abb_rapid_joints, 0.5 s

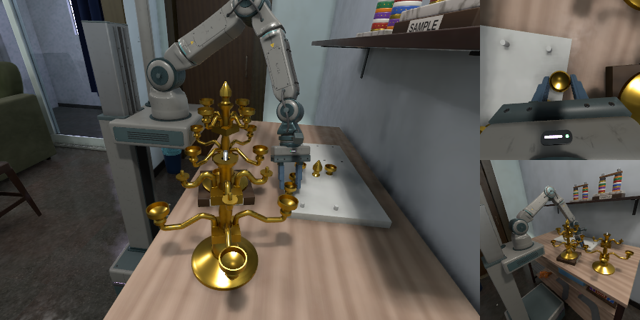R joints 3 50 -25 107 3 14 56, 534 -265 52, 9 -36 -93, -97 -24 0, 41. Torso joints 576. Base. Camera 439 -885 439, -9 89 -45, 99 12 3
MoveAbsJ [2.8,50.2,-25.1,107.1,2.7,13.8,56.2], vmax, fine, tool0;
g_MoveTo 40.9;
Set_torso [576.1];
Set_base [0.0,0.0,0.0];

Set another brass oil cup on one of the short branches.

MoveAbsJ [5.1,40.3,-26.4,106.4,0.5,22.4,51.1], vmax, fine, tool0;
g_MoveTo 30.9;
